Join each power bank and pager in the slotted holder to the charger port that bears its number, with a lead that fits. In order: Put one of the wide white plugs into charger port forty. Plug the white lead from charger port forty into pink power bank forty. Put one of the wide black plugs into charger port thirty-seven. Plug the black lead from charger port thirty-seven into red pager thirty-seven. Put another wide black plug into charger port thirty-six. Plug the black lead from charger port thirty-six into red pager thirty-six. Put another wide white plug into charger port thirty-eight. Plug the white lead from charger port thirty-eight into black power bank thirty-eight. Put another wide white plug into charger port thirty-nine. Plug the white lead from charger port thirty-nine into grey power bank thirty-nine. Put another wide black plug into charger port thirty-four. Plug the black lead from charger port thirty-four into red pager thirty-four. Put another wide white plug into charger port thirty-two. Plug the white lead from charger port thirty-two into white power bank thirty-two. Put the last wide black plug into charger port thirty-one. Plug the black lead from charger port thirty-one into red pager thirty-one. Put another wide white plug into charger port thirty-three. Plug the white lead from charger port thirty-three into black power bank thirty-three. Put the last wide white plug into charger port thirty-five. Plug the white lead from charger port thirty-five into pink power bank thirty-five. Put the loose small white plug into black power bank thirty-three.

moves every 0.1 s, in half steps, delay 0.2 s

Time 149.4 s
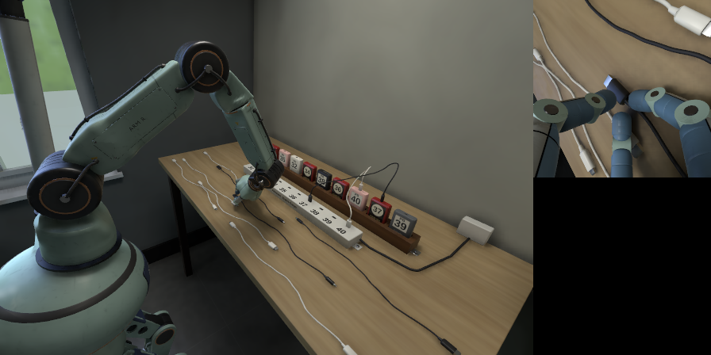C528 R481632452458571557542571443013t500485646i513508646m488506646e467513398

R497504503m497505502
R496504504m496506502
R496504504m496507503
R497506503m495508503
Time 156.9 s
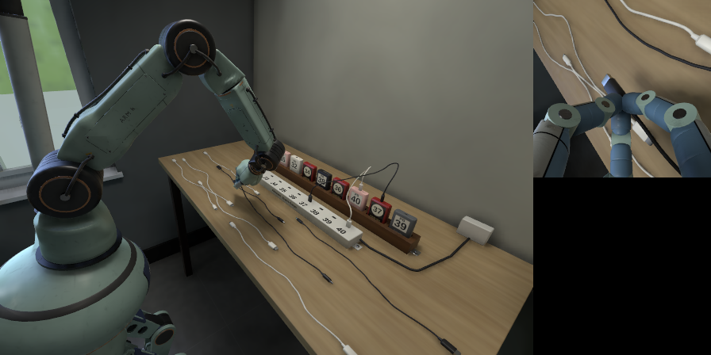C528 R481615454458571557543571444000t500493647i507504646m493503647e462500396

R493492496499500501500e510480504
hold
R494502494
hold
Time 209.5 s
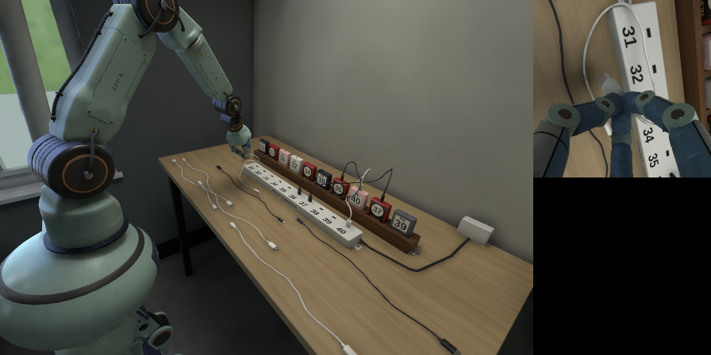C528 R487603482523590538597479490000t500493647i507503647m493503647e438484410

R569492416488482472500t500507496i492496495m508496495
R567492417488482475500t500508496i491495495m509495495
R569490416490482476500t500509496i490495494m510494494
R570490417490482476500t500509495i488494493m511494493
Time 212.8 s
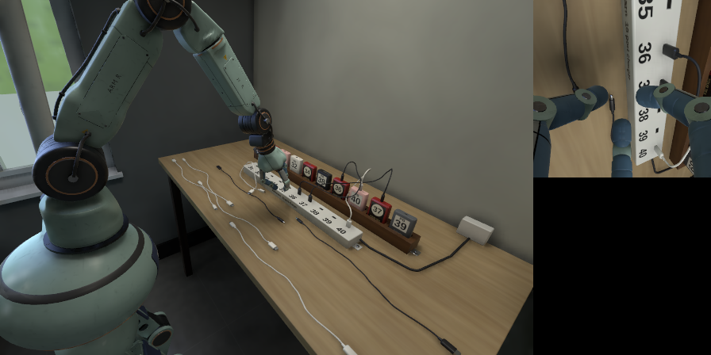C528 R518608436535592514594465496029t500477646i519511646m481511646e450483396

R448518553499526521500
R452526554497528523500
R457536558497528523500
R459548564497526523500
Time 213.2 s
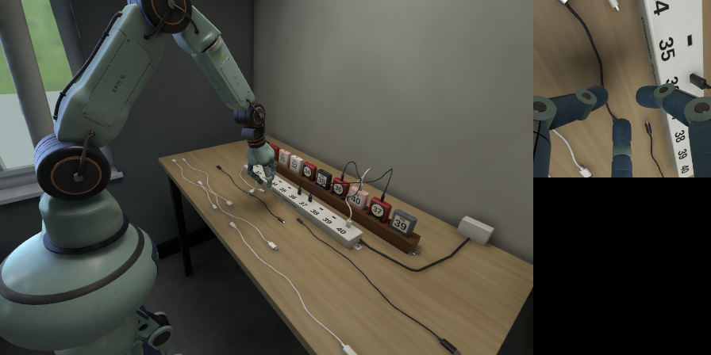C528 R504612448521597508595482474029t500477646i519511646m481511646e448487405

R462556567495526523500
R465562570493528521500
R475550554496522516500
R487524524
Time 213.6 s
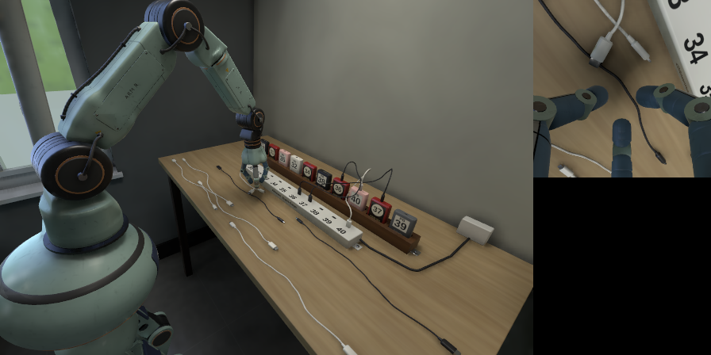C528 R495622462505600501589496454029t500477646i519511646m481511646e452499418

hold
hold
hold
R501500501
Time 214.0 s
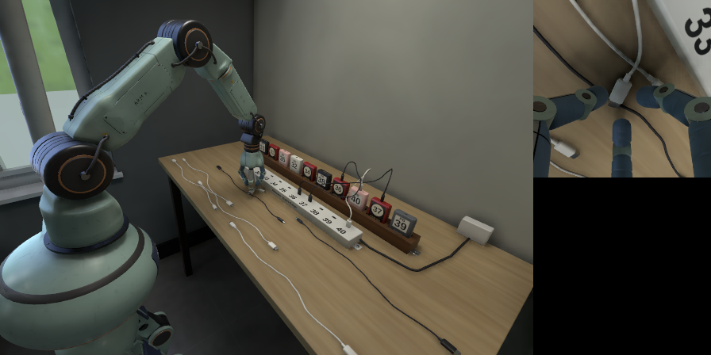C528 R493627467500600500586500448029t500477646i519511646m481511646e453502421

R501500501500492500500
R500500500499456501500
R500500500500416500500
R500500500500396500500
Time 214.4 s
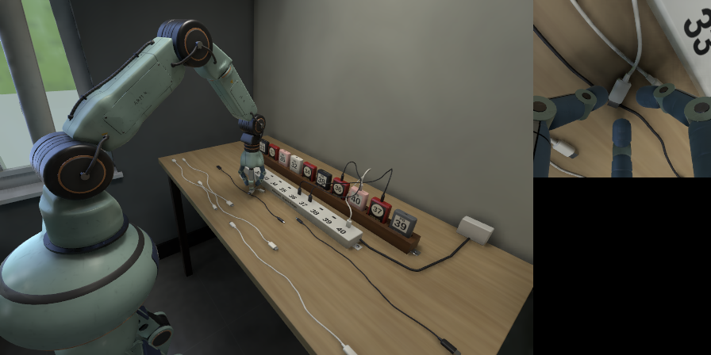C528 R493627467500600500587500450029t500477646i519511646m481511646e453502421

R500500500500394500500
R500500500500394500500
R500500500500392500500
R500500500500392500500
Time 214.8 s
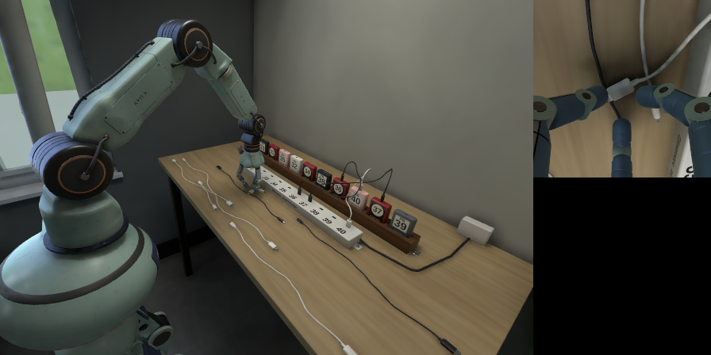C528 R493627467500600500599500517029t500477646i519511646m481511646e453502421

R499500499500398500500
R494498489500428500500
R489498480499462501500
R490498485499486501500
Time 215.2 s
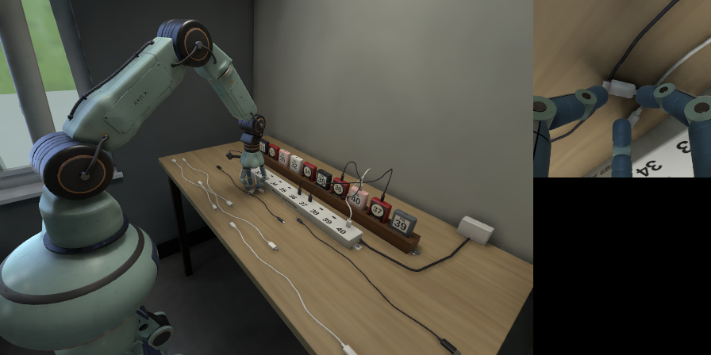C528 R493627467500600500552500585029t500477646i519511646m481511646e453502420

R497498494500496500500
R500500500
hold
R500504500
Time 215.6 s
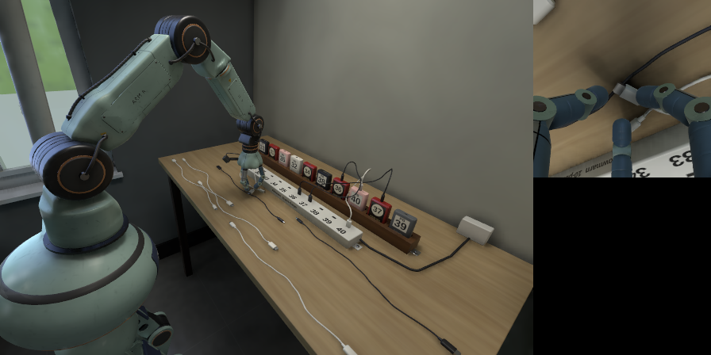C528 R491627464500600500542500591029t500477646i519511646m481511646e453500419

R500516503
R500528503
R500528503
R500524500
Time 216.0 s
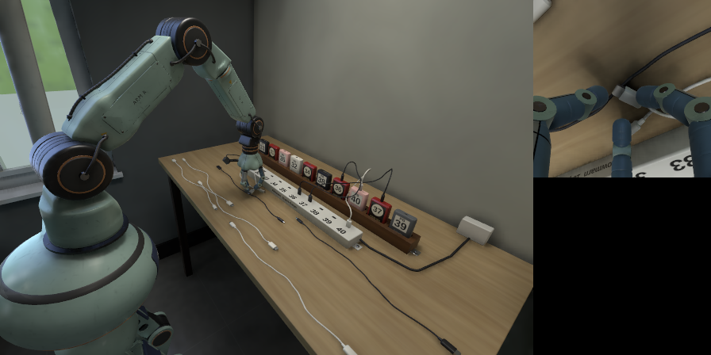C528 R491629464500600500542500591029t500477646i519511646m481511646e453501420

R500516500
R500512500
hold
hold
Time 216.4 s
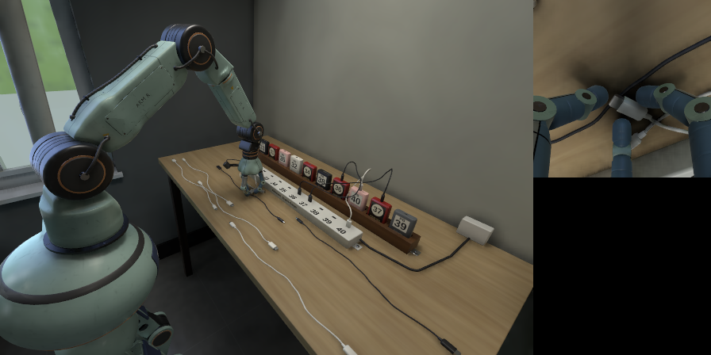C528 R491634465500600500542500591029t500477646i519511646m481511646e455505422

Rt500503499i497498499m503498499
Rt500507497i491494496m509495496
Rt500512495i485491493m515492493
Rt500511496i487492493m514493493
Ri488494494
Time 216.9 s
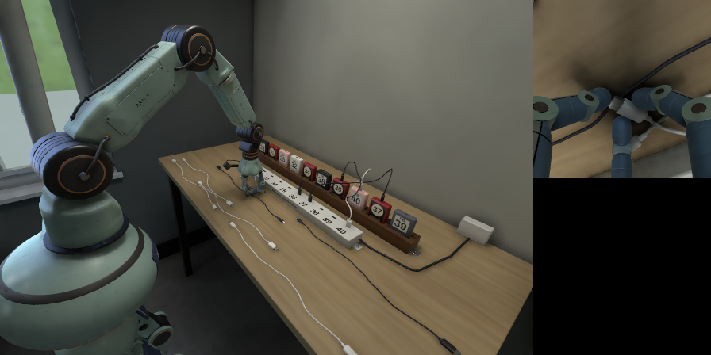C528 R491634465500600500542500591018t500482644i515508644m485508644e455505422

Rt500504498i488496494
Rt500503499i489496495
hold
Rm511496495
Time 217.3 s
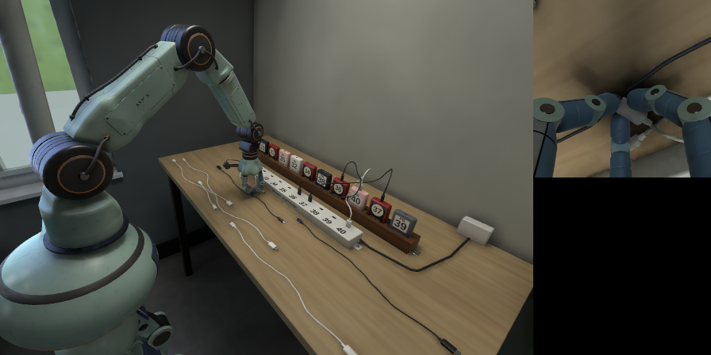C528 R491634465500600500542500591012t500488642i514506644m487506643e455505422

hold
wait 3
R501498499
R501492499
R500484500
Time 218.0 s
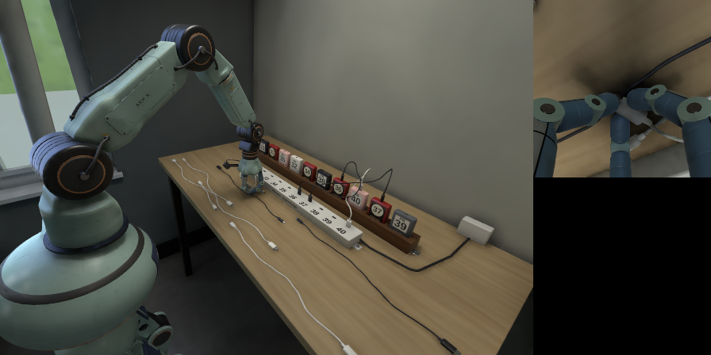C528 R491634465500600500542500591012t500488643i514505644m487505644e455505422

R500476500
R500466500m511497495
R500460500
R500474500
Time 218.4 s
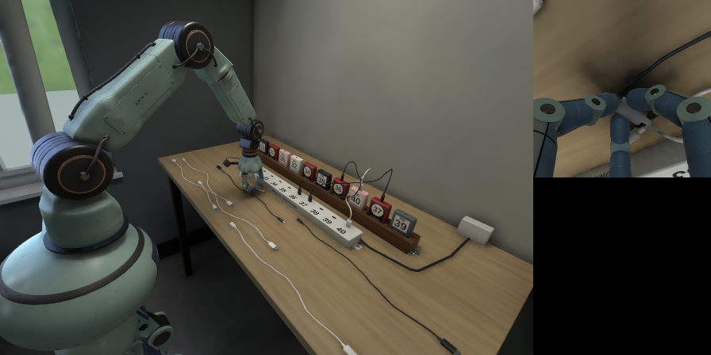C528 R491630465500600500542500591012t500488643i514505644m487505644e453501420

R500490500t500504498
hold
hold
hold
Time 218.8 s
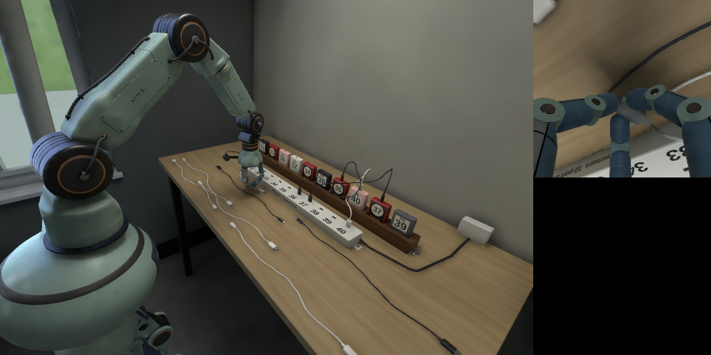C528 R491625464500600500542500591012t500488643i514505644m487505644e452499419

R493482479500494500500
R486464461500488500500
R484454448500484500500
R484460445500484500500
R491468441500484500500
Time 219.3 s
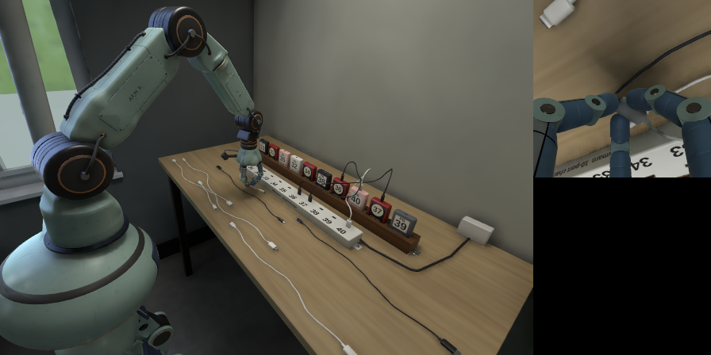C528 R489620459500600500537500593012t500488643i514505644m487505644e449493413

R498474434499482501500
R505480424499480501500
R511484415499478501500
R513488412500478500500
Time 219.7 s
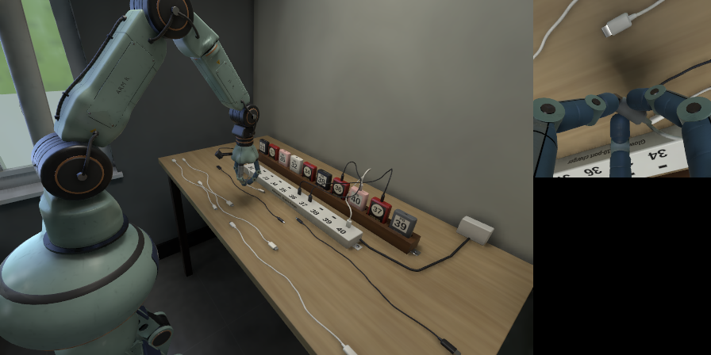C528 R487614447500600500526500597012t500488643i514505644m487505644e446486406

R515492411500476500500
R516494412497476500500
R519494412497478500500
R525496415499478499500m512498495
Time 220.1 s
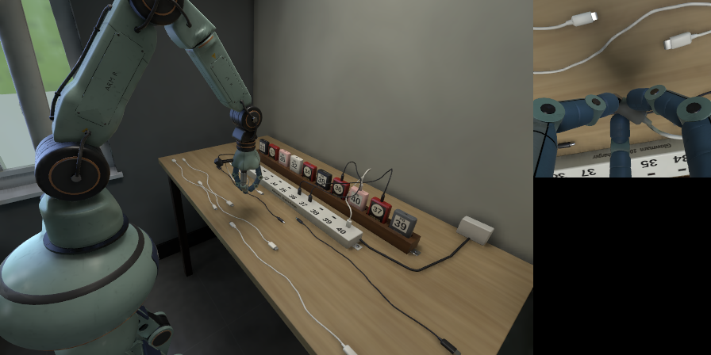C528 R490611426500600501507499600012t500488643i514505644m487505644e446480394

R532500416500478500500
R538508422499478501500
R546512425499478499500m511497494
R553514429499478499500
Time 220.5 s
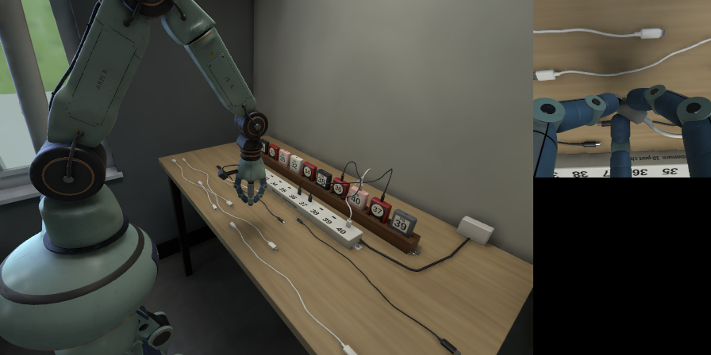C528 R496611408499600501491499600012t500488643i514505644m487506644e448479386

R556514432499480499500
R557516430499480499500
R556516432499480499500
R553518435499480499500
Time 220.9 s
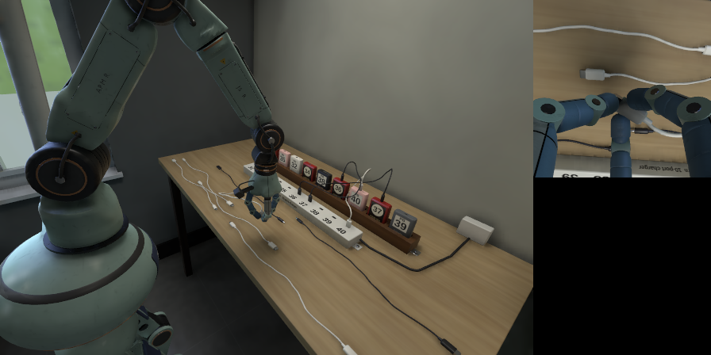C528 R507614392500600501475499597012t500488643i514505644m487506644e456483380

R552518439499482499500
R553518443500482500500
R555520450500482500500
R556522454499484499500
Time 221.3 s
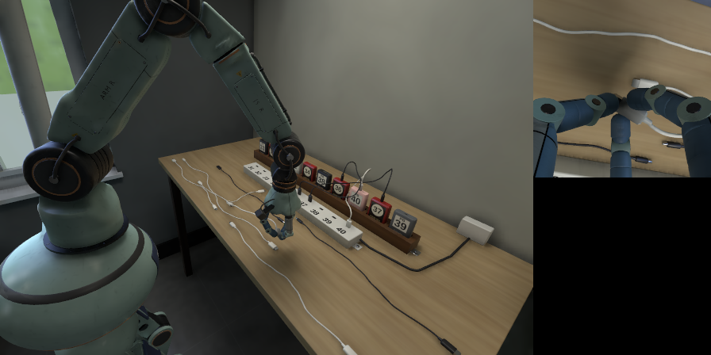C528 R518617380500600500463500593012t500488643i514505644m487506644e463487376

R561526459499484499500
R559528463499484499500m511497495
R558528467499486499500
R555526470499488499500
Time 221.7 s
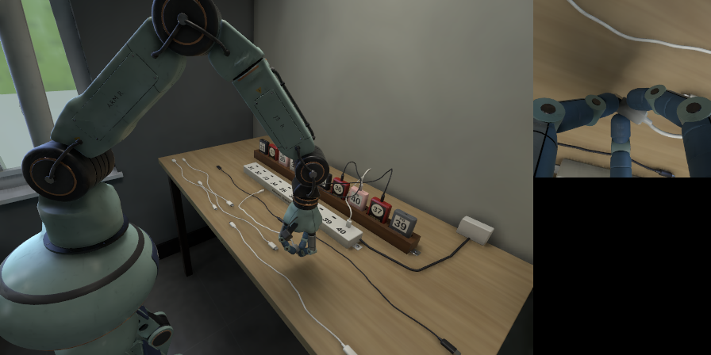C528 R532623368499600500450499586012t500488643i514505644m487506644e474497369

R554524471500488500500
R532516481501492499500
R511506494
hold
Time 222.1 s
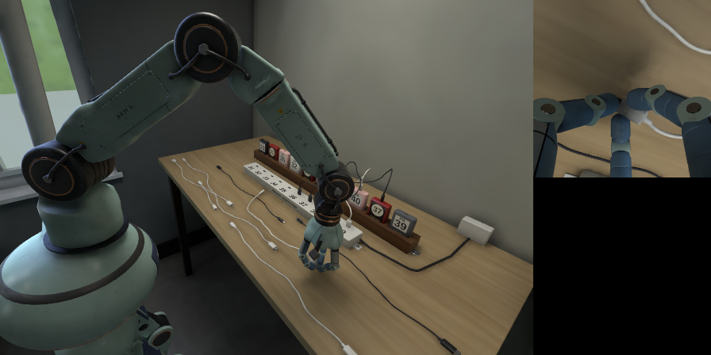C528 R543628362499600500442499581012t500488643i514505644m487506644e481506366

hold
hold
hold
hold
